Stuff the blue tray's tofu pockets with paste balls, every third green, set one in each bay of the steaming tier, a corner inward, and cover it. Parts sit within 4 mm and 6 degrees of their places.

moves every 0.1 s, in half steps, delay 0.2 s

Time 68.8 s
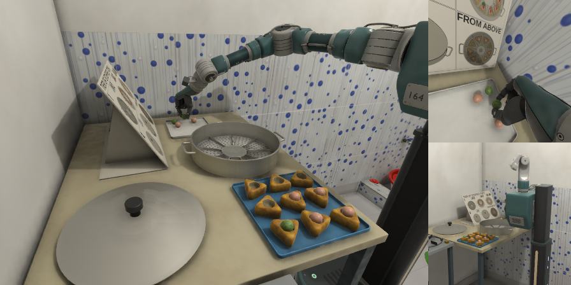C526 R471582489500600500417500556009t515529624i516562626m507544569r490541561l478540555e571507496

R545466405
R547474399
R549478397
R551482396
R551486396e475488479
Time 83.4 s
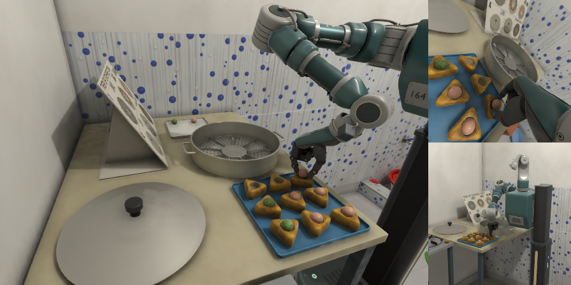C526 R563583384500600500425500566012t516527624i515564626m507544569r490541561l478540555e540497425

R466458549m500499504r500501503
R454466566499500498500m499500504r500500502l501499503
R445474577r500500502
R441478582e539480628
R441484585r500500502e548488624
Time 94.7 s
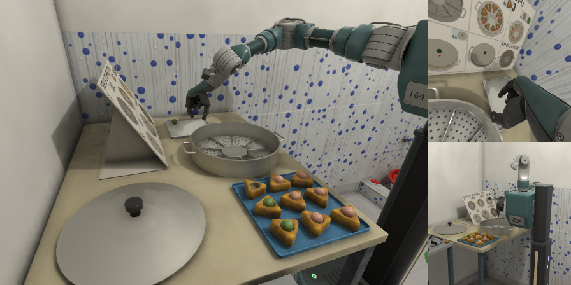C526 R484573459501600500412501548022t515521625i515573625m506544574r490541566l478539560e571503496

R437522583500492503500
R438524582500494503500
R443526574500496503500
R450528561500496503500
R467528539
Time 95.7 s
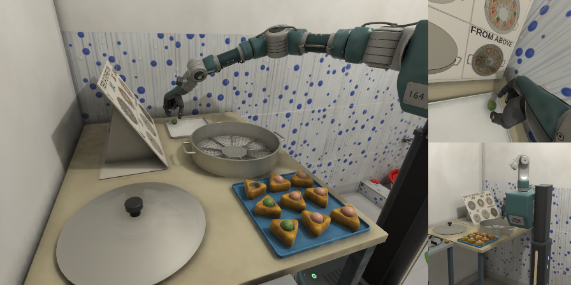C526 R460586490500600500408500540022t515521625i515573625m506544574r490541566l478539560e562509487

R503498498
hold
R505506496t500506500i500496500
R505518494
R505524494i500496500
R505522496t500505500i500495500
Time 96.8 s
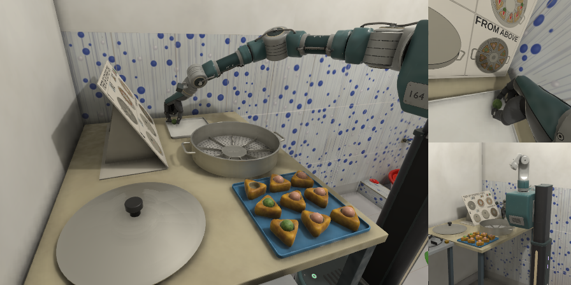C526 R460591489500600500408500540010t515530625i515566626m506544574r490541566l478539560e561511486

Rt500506499i501494499m500500497r500500497l501500497
Rt500506499
Rm500500497r500500497l501501498
hold
hold
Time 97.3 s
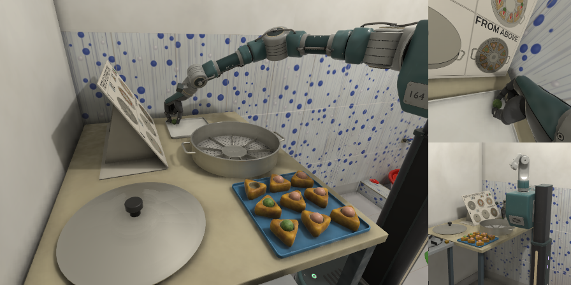C526 R460591489500600500408500540009t515531625i515565626m506544571r490541562l479539557e561511486

R503486498m500500498r500501499l500500499
R506474495
R511462485
R520458470
R531458450
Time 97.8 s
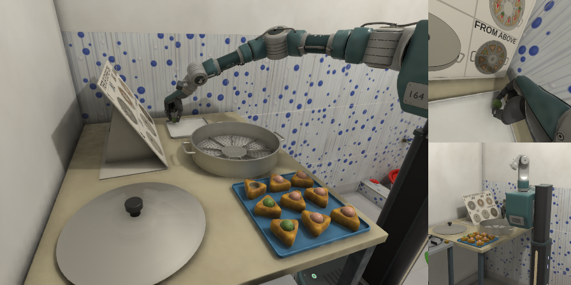C526 R461587488500600500408500540008t515531625i515564626m507544568r490541561l479540555e562509488

R540460436
R548464420
R553468410e517482513
R557472404
R558476403
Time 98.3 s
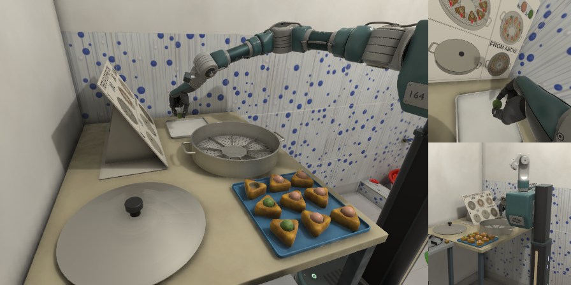C526 R471577471499600500408499540008t515531624i515564626m507544568r490541561l479540555e568505493

R558480403
R558484403
R557484402
R557486402t502505499
R557490402e473484473
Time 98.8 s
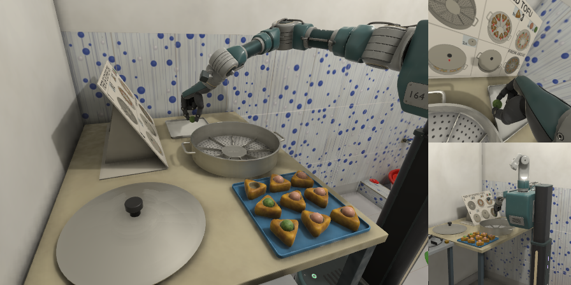C526 R485572446499600500408499540008t515531624i515564626m507544568r490541561l479540555e568503493

R558492403e469484468
R558492403e465482459
R558494403e461488454
R557494404e460490448
R558498403e458492442
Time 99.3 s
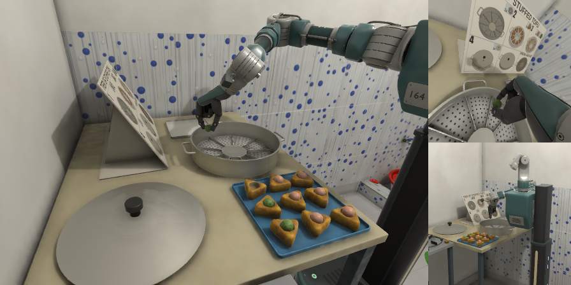C526 R500570420499600500408499540008t516531625i515564626m507544568r490541561l479540555e559499483

R558502403e457490430
R558504403e457492425
R557506404
R558510403
R555514406
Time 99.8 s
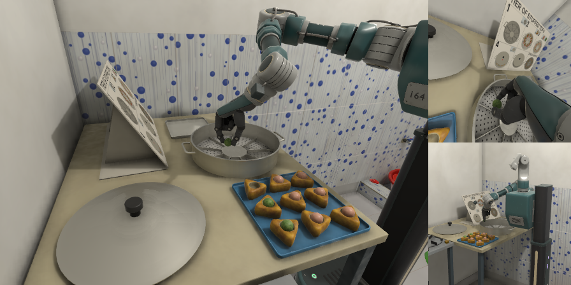C526 R515571395500600500408500540008t516531625i515564626m507544568r490541561l479540555e547497464

R551520414
R543526429
R533530446
R521532467
R513528483
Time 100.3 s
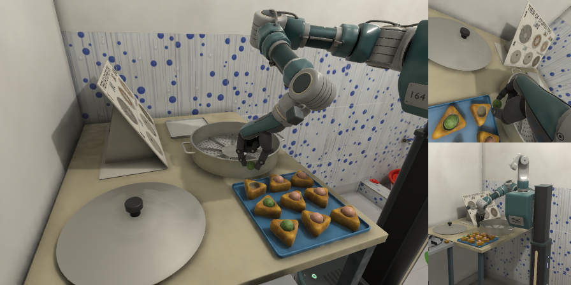C526 R527577375500600500408500540008t516531625i515564626m507544568r490541561l479540555e541501443

R506516495t499504499
hold
R502500499
hold
hold
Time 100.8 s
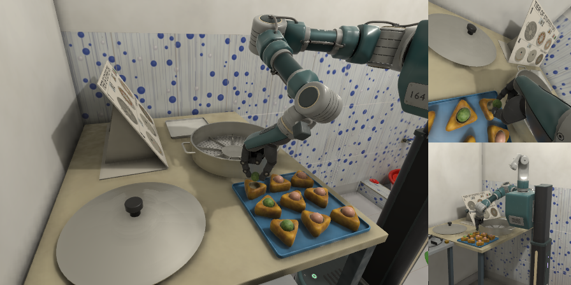C526 R528581373500600500408500540008t515531625i515564626m507544568r490541561l479540555e540503440

hold
R503512498
R505524494t501504499
R506524495
R503516498
R503508500
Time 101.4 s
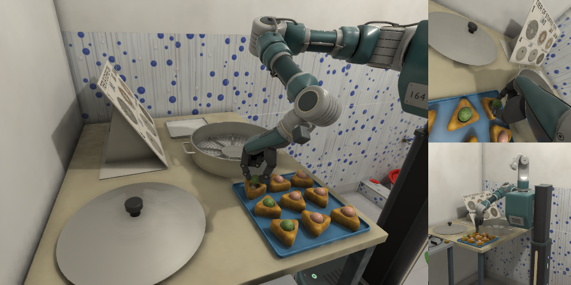C526 R528584372500600500408500540008t515531625i515564626m507544568r490541561l479540555e540505438

hold
hold
R502502499
Rt501504499
Rt501502499i500498499
R502498499t499500500i500501500
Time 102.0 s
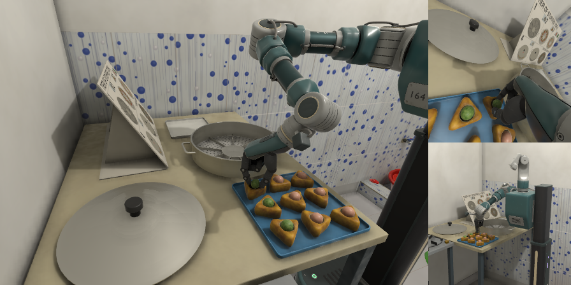C526 R528586372500600500408500540008t515531625i515564626m507544568r490541561l479540555e540506438

R502496499t500499500
R502494499t500498500i500502500
R504486499t500498500i500502500
R504478499t500497500i500504500
R502464499t500491500i500508500m500500502r500500502l500500502
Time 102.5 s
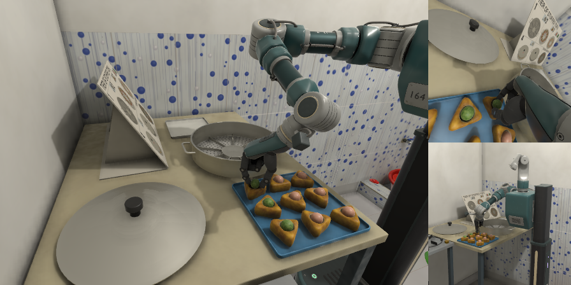C526 R528585372500600500408500540011t515529625i515565625m507544568r490541561l479540555e540505438

R502452499t500488500i500510500r500499503
R502448499r500498503l500499502
R503454498t500495500m500500504r500499503l500500502
R503470498
R502486499r500500502l501500502
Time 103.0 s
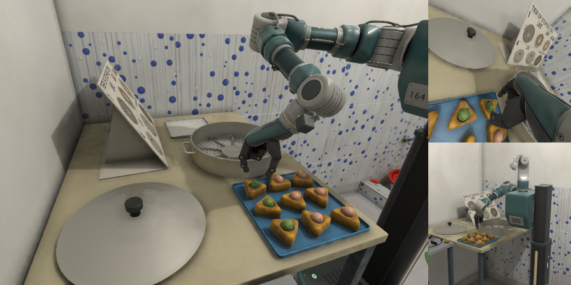C526 R528574372500600500408500540028t515517625i515576626m507544570r490540564l478539557e540500440

hold
Rm500500501
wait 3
Rt500499500i500502500m500500501
Rt500492501i501510501m499501513
Rt500482501i505520501m498515536
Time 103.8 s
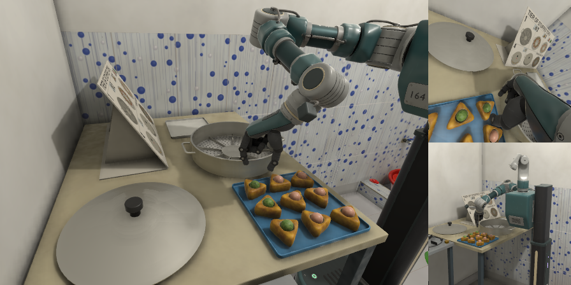C526 R528572372500600500408500540029t515517625i515577626m507544574r490540566l479539560e541499441

Rt500475499i506522500m499546548
Rt500479498i506519498m501559537
Rt500487497i504511497m502544515
Rm501525501
hold
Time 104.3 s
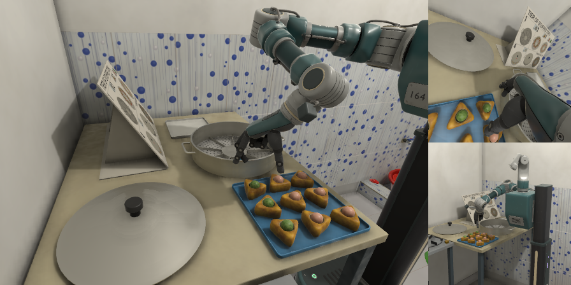C526 R528572372500600500408500540096t515489624i522603625m506597626r490540566l479539560e541499441

Ri501503499m500505500
hold
hold
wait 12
R515490494500496500500t500510502i500495501m500495500
R531486485498490501500t500516502i500490501m500489500
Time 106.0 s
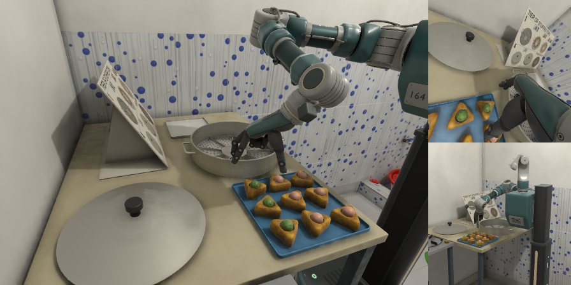C526 R528572372500600500408500540096t515487623i524604625m506606625r490540566l479539560e541499441

R556496472496478505500t500516501i500490500m500488500
R576514465495468506500t500511500m500488500
R582528463495462506500t500508500i500494499m500488500
R572536467495464504500t500505500i500497500m500495500e497514465
R551536475497474502500i500496500m500495500
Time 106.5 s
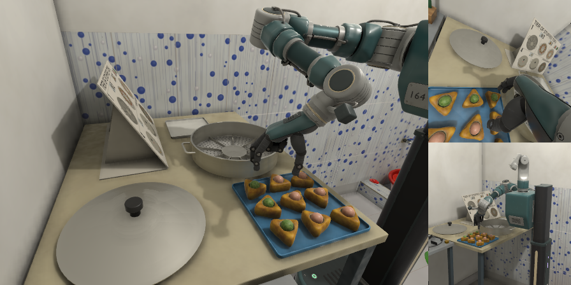C526 R543573365497600496402497519070t515506625i523592626m506590625r490540566l479539560e540500435

R531532485497484502500i500496500m500497500
R515520494
Ri500501500m500499500
Rt500504500i500499500m500498500r500501498l500500499
Rt500500499m500499500r500501500l499500500
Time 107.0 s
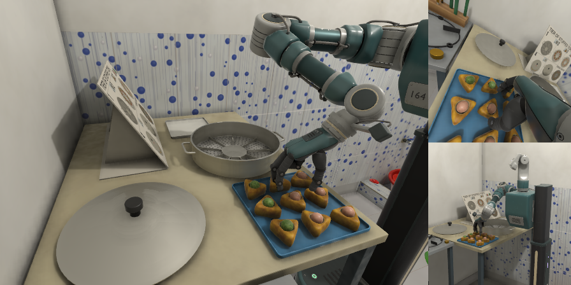C526 R550580362496600493400496506059t515511625i523587626m506584625r490540565l479539559e540503431

Rt500502500m500498500l500500499
Rt500498500i500498500m500501500r500500501l500500501
hold
R500500500
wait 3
R503514500
R503530500500498500500
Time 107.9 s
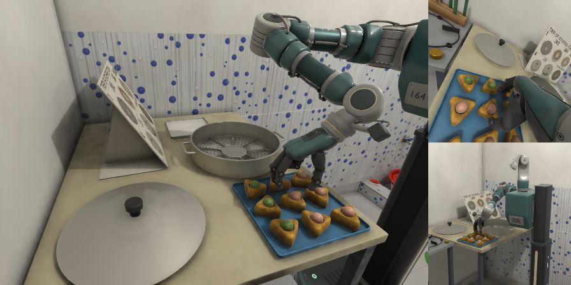C526 R550580362496600493400496506060t515510624i523584626m506584625r490541566l479539560e540503431

R503538500
R503534500
R503526500
R502518499
R502510499
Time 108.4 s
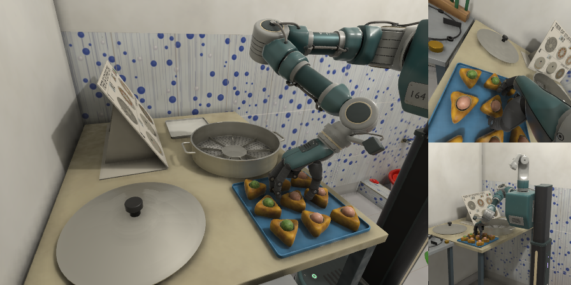C526 R550588362496600493400497505060t515510624i523584626m506584625r490541566l479539560e539508430

hold
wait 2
Rt500505500i500495500m500494500
Rt500511500i500490500m500489500
Rt500512500i500488500m500488500
Rt500501500i500499500m500499500
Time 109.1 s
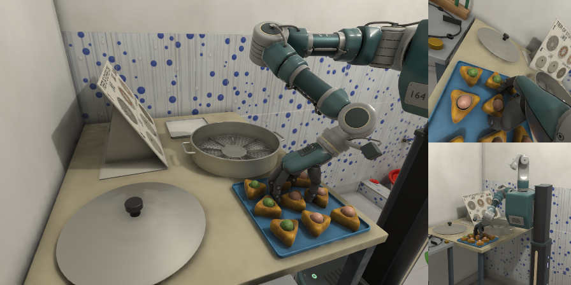C526 R550589362496600493400497505055t515512624i523582626m506582625r490541566l479539560e539509430

Rt500502499i500500499m500501499r500500498l500500498
Rr500500497
R502492499t500505499i500497499m500497499l501500497
R502480499i500497500r500500497
R498464504500496500500l501501498
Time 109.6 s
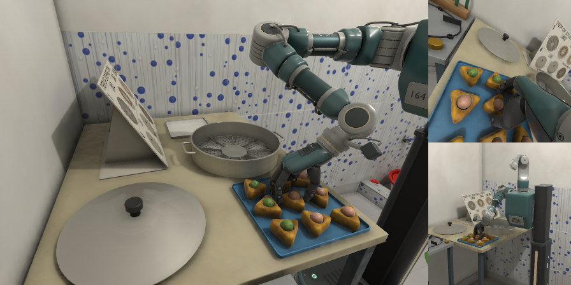C526 R550589362496600493400497505046t515517624i524578625m506577625r490541564l478539558e539508430

R494452512499490498500m500498500l500501498
R480442527500484500500t501504500r499501499
R465440548500480500500
R453446564500474500500
R445456574500470500500
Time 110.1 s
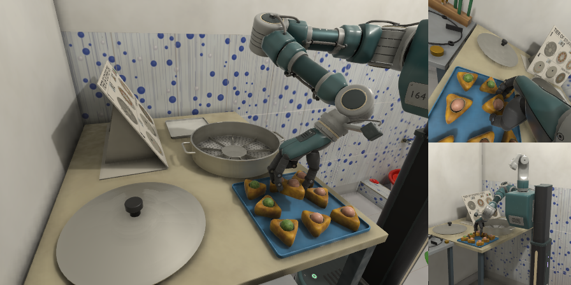C526 R546578366497600493400497497044t515517624i524577625m506576625r490541561l479540555e541498444

R440466578500470500500
R437476580500468500500
R436488581500468500500
R437498583498470501500e580534610
R444518576498474501500
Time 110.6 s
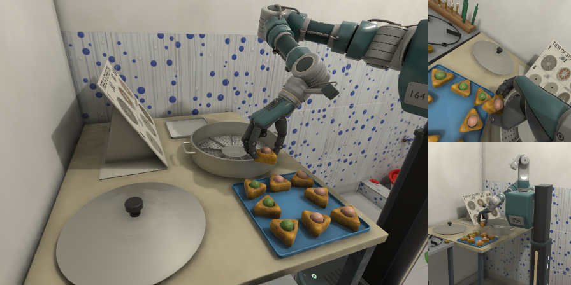C526 R530569387499600492405497470044t516517624i524576625m506576625r490541561l479540555e557496480

R456542559500480500500e543542548
R473556534501486502500e520538525
R489560515e501526502
R500552503e492518493
R504540499
